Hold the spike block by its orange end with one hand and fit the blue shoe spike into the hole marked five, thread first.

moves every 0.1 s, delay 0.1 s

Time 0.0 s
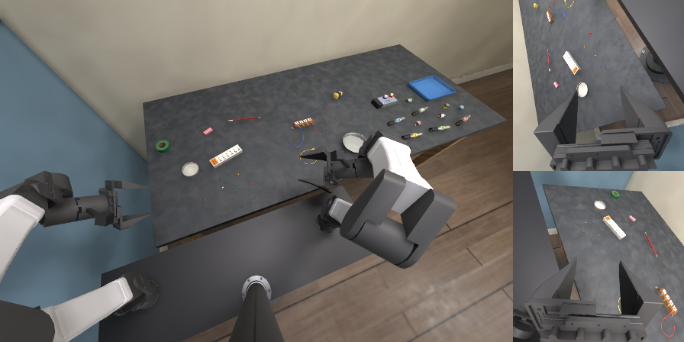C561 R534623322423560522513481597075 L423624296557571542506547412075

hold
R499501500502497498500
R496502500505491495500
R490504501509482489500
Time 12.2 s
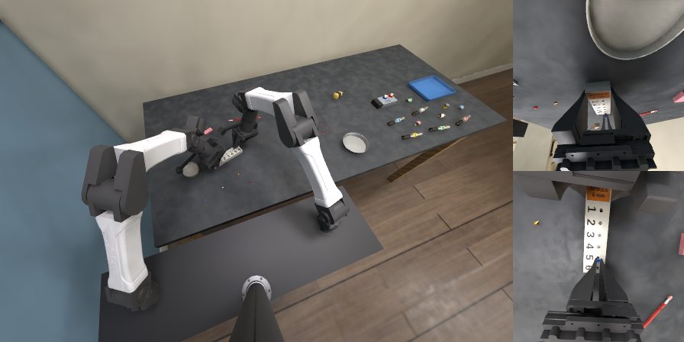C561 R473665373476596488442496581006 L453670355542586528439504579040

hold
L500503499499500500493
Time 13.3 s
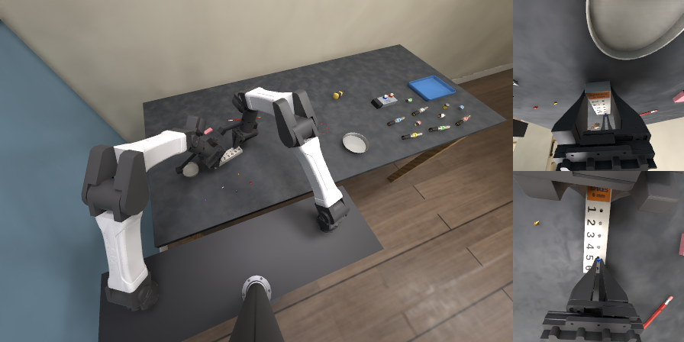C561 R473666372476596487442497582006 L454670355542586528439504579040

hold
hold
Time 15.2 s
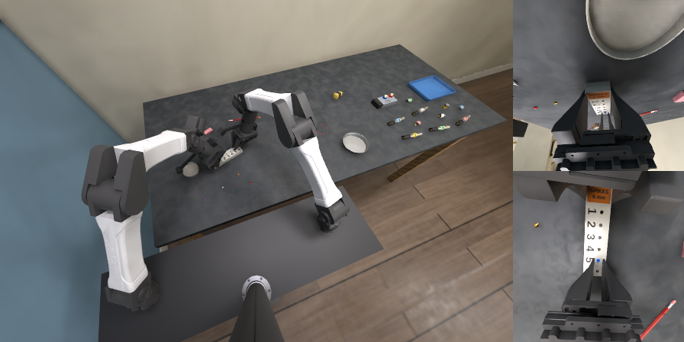C561 R472667372475596485442498582014 L454670355542586528439504579040

hold
R501502498 L499503499499500500522
R501497498
R501490498 L500503499
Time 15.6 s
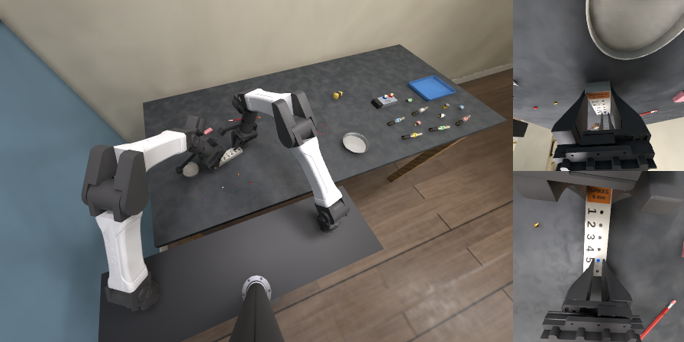C561 R472666372476596485442498582014 L453670355542586528439504579059

R500482500500500500500
R501477500502500503500
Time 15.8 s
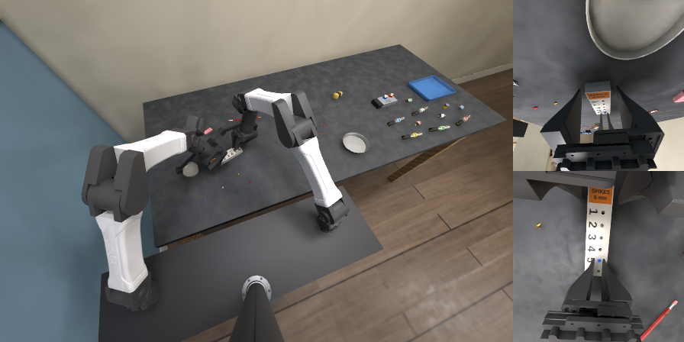C561 R473665371476596484442499582014 L454670355542586528439504579062

R504472501505500506500 L499501499
R512468501508500509500 L498494497
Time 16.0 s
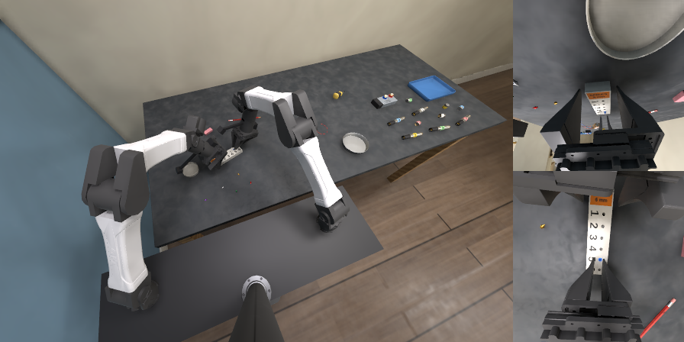C561 R473662372475596485442498582014 L453670355542586528439504579062

R519467503511500512500 L495484495
R525469503513500513500 L488472491
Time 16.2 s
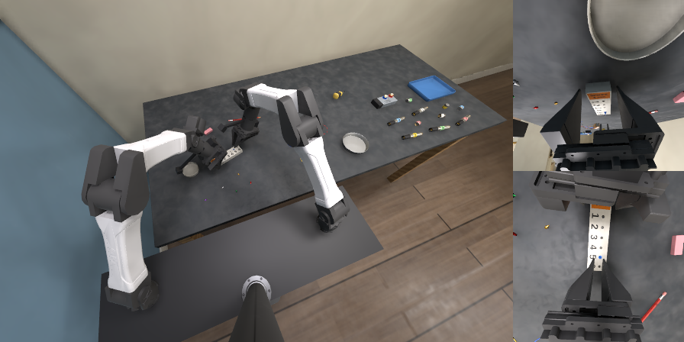C561 R475657372470595490443491581014 L453670354542587527439505579062

R527472503513500514500 L481462488
R522478502512500512500 L476461484
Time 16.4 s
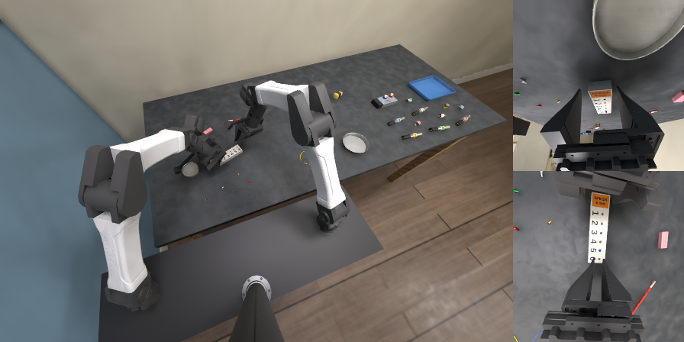C561 R479651373462593497444480580014 L451665352542587526439505579062

R516484501510500509500 L474465482
R508490500507500506500 L478474483
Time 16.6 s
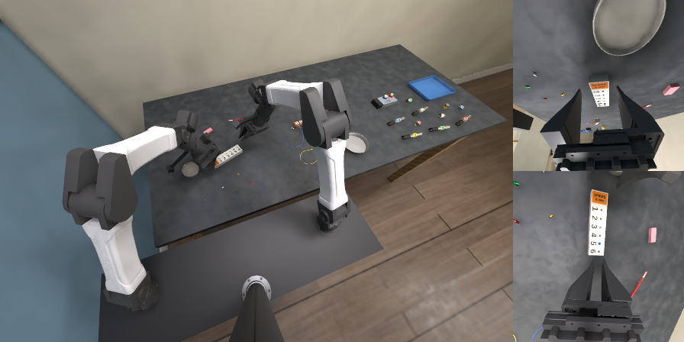C561 R483648373456590503446470579014 L447658350542586527439505579062

L484482485
R502497500 L491489490
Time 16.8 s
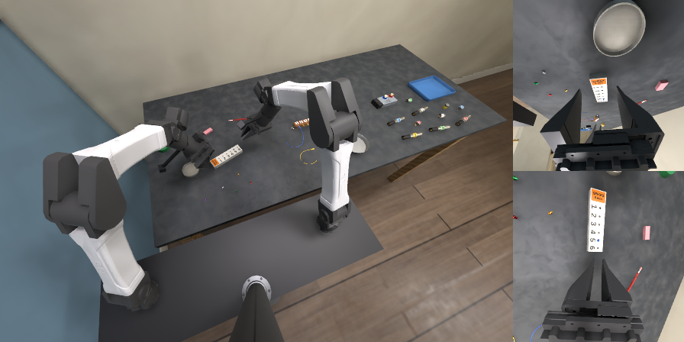C561 R484647373453588507447466578014 L443654347542586527439505579062

R501498500
L498497498
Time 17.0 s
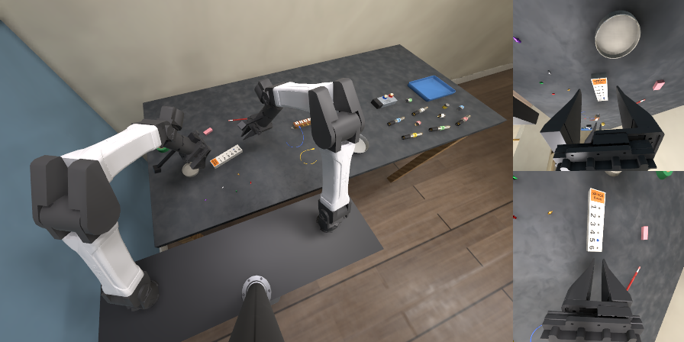C561 R485647373453588507447466578014 L442653346542587527439505579062

hold
hold
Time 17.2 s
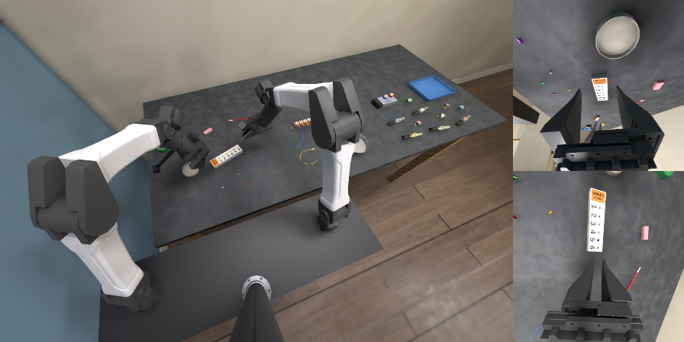C561 R485647373453588507447466578014 L441653346542587527439505579062

hold
hold
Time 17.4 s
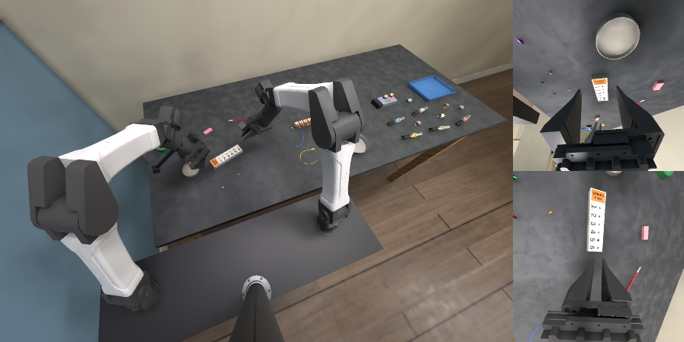C561 R485647373453588507447466578014 L441653346542587527439505579062

hold
hold
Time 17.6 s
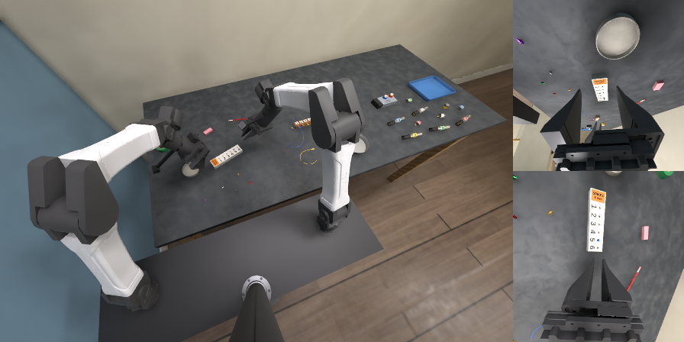C561 R485647373453588507447466578014 L441653346542587527439505579062

hold
hold
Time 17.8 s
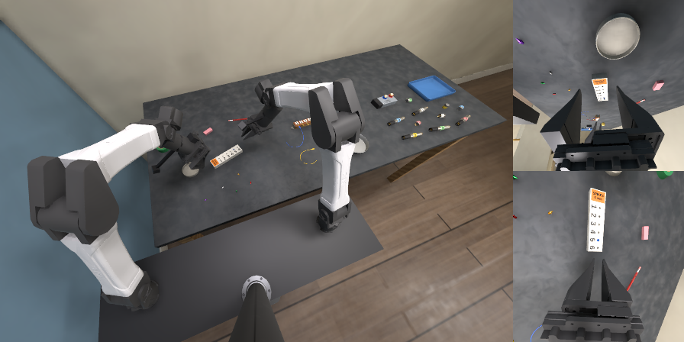C561 R485647373453588507447466578014 L441653346542587527439505579062

hold
hold
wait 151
done
